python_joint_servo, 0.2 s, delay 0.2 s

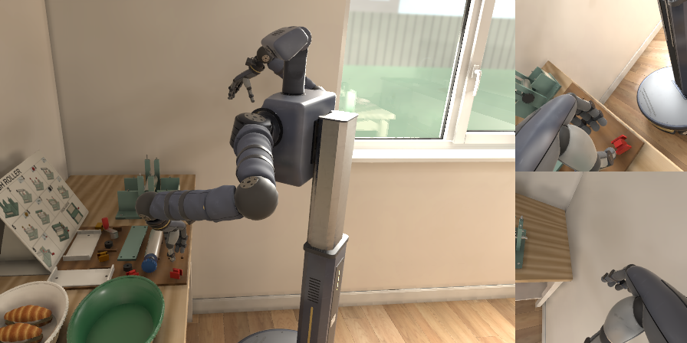R joints 81 73 -43 120 -99 98 -139, 456 -336 418, 0 0 -100, 100 0 0, 96, tips 15 -12 123, 21 106 124, 4 106 125, -13 107 122, -28 104 102. L joints 103 128 -125 122 108 -69 -88, 199 410 94, 0 0 -100, -26 97 0, 35, tips 15 -22 124, 21 -71 125, 4 -72 126, -13 -72 122, -27 -74 109. Torso joints 815. Base. Camera -498 1188 731, 46 -82 -34, -86 -50 4
right.servo_j([1.419, 1.278, -0.752, 2.092, -1.732, 1.711, -2.429])
right.gripper.move(0.096)
right.move_thumb(0.015, -0.012, 0.123)
right.move_index(0.021, 0.106, 0.124)
right.move_middle(0.004, 0.106, 0.125)
right.move_ring(-0.013, 0.107, 0.122)
right.move_little(-0.028, 0.104, 0.102)
left.servo_j([1.806, 2.225, -2.183, 2.133, 1.886, -1.198, -1.530])
left.gripper.move(0.035)
left.move_thumb(0.015, -0.022, 0.124)
left.move_index(0.021, -0.071, 0.125)
left.move_middle(0.004, -0.072, 0.126)
left.move_ring(-0.013, -0.072, 0.122)
left.move_little(-0.027, -0.074, 0.109)
torso.move(0.815)
base.move(0.000, 0.000, 0.000)

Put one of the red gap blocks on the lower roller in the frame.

right.servo_j([1.419, 1.276, -0.752, 2.091, -1.733, 1.712, -2.428])
left.servo_j([1.818, 2.202, -2.256, 2.097, 1.874, -1.146, -1.562])
left.gripper.move(0.034)
left.move_index(0.021, -0.072, 0.125)
left.move_ring(-0.013, -0.073, 0.122)
left.move_little(-0.028, -0.074, 0.109)
